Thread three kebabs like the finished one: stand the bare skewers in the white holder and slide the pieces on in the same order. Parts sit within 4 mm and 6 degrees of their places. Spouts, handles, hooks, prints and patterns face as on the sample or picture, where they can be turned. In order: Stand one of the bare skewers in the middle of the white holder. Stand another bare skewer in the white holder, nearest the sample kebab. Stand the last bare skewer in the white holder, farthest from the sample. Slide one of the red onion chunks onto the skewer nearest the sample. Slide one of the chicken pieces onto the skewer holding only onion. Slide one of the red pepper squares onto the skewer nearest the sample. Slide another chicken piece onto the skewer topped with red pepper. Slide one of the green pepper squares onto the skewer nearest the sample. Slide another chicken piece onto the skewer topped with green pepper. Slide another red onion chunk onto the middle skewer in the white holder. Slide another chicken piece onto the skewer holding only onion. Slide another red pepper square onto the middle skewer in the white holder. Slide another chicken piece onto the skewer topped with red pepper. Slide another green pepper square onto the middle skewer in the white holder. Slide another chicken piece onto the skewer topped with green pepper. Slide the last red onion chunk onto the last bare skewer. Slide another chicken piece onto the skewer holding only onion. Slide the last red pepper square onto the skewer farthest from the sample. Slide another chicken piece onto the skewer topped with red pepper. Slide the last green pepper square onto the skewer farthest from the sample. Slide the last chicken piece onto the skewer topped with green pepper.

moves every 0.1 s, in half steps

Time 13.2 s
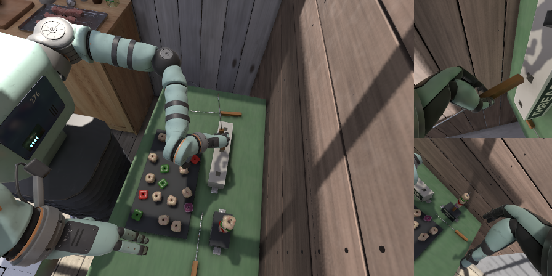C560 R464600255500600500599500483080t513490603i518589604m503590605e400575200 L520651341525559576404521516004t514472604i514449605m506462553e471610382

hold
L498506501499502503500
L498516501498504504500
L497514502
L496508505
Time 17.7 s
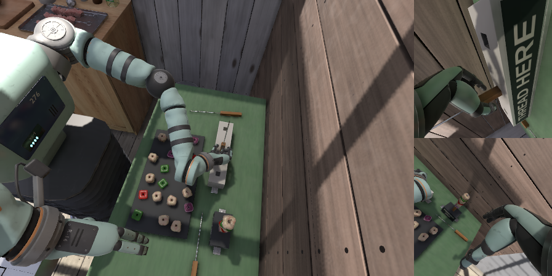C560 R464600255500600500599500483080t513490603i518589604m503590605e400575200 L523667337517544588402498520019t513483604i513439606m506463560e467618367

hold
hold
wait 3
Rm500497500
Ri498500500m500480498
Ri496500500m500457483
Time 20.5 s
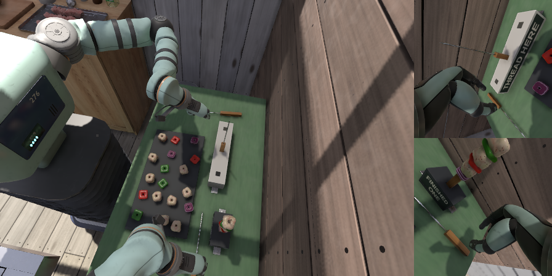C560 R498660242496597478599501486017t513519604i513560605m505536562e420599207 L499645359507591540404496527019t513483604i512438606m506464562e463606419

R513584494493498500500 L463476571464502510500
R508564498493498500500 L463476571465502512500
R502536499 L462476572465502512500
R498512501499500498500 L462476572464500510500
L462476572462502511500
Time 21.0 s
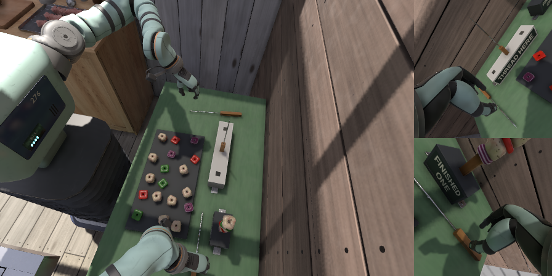C560 R500672241496597474599500486019t513518605i513561605m505536563e423607210 L489639377499600507405497530019t513483604i512438606m506464562e439599447

L461476570463502513500
L461476570465502512500
L459476567465504512500
L461474568464504510500
L469470577465500507500
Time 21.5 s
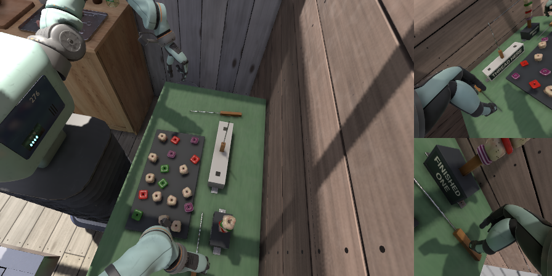C560 R500672241496597474599500486019t513518605i513561605m505536563e423607210 L478633395488596474406498534019t513483604i512438606m506464562e406562450

L475474571471498506500
L476482554475500506500
R498496501 L484490531484500505500
hold
hold
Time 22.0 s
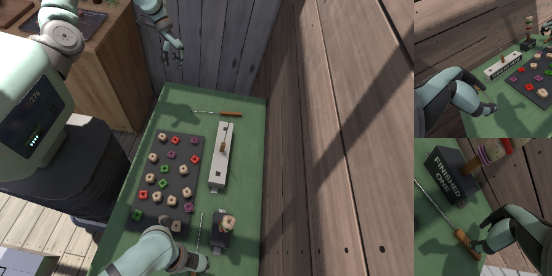C560 R500672241496596474599500486019t513518605i513561605m505536563e423607210 L474630404486590459406500534019t513483604i512438606m506464562e395562451

hold
hold
L497498502
hold
R496494500
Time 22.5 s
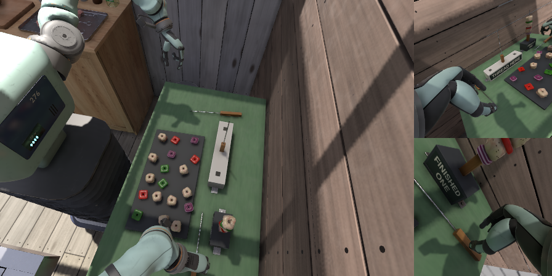C560 R500672241496597474599500486019t513518605i513561605m505536563e423607210 L474630404485590460406500534019t513483604i512438606m506464562e395562451

hold
hold
R497516495
R498534492
R498540492
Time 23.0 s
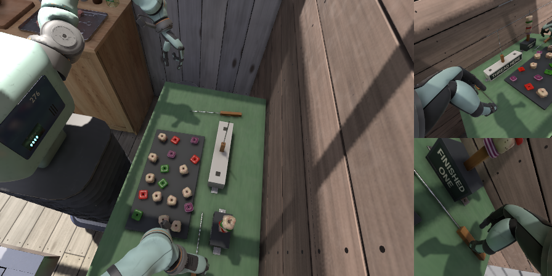C560 R499677240496597474599500486019t513518605i513561605m505536563e423609210 L474630404485590460406500534019t513483604i512438606m506464562e395562451

R499538494t500503500i500498500e504518507
R497534495t500509500i500492500e507508508
R496526498t500512500i500489500e510502508
R497514499t500504500i500494500
Rt500506498i500494498m500500499
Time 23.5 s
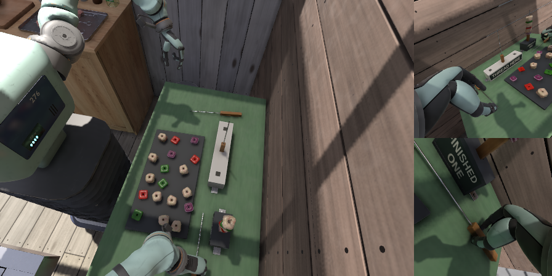C560 R499684240496597474599500486006t513526605i513553605m505536563e424611211 L474630404485590460406500534019t513483604i512438606m506464562e395562451

Rt501511496i501490496m500500497
Rt501517494i502485494
Ri502486495m500500497
Rt501515495m500500497
hold
Rm500500497
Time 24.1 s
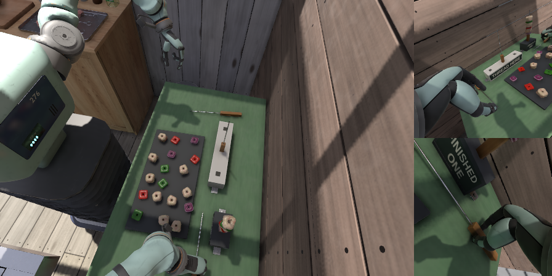C560 R499684240496597474599500486003t513528604i513552604m505537557e424611211 L474630404485590460406500534019t513483604i512438606m506464562e395562451

hold
hold
R499468498503500498500m500500498
R497436499511500496500
R498412504522498494500 L497496499
R500396507530496491500m500501498
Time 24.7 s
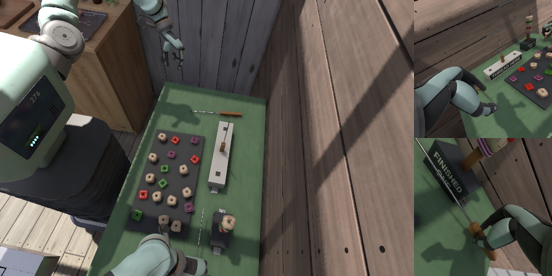C560 R499673240499598483599499487003t513528604i513552605m505537554e420605207 L474630404485590460406500534019t513483604i512438606m506464562e395562451

R503392517536496490500
R505398527538498489500
R508406540538498489500
R510412552536496490500
R513420564536496490500
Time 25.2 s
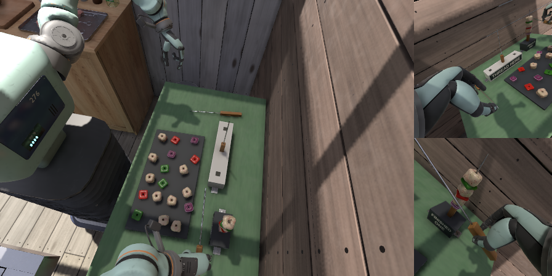C560 R502647250509598516599493489004t513528604i513552605m505538553e414597203 L474630404485590460406500534019t513483604i512438606m506464562e395562451

R516426572538496489500
R516438581538496489500
R517452586536496490500
R519470589535496488500
R520486591537498487500
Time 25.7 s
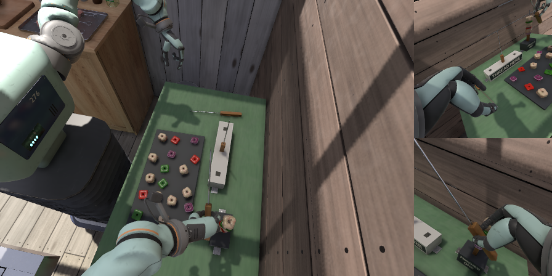C560 R507632274516586549599487489004t513528604i513552605m505538553e420601207 L474630404485590460406500534019t513483604i512438606m506464562e395562451

R518506592538498489500
R518524592538496489500
R519538589537496487500
R519550589535498488500
R517558590535498488500
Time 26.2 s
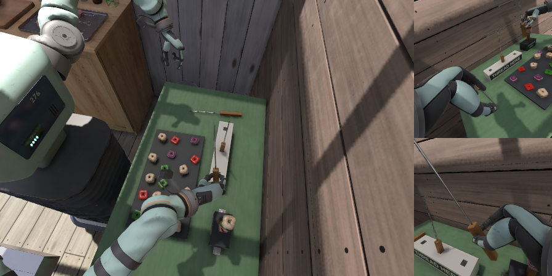C560 R513639300522562575598482486004t513528604i513552605m505538553e428623219 L474630404485590460406500534019t513483604i512438606m506464562e395562451

R516558584533498489500
R511554561525498492500
R506546536515500493500
R500526516
R498508504502500499500
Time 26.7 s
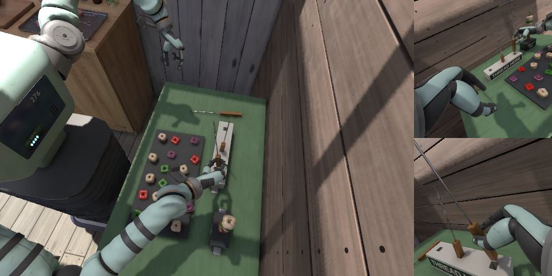C560 R516651316524545586597479484004t513528604i513552605m505538553e427641233 L474630404485590460406500534019t513483604i512438606m506464562e395562451

hold
hold
hold
hold
R495506499500504500500
R493516500500506500500
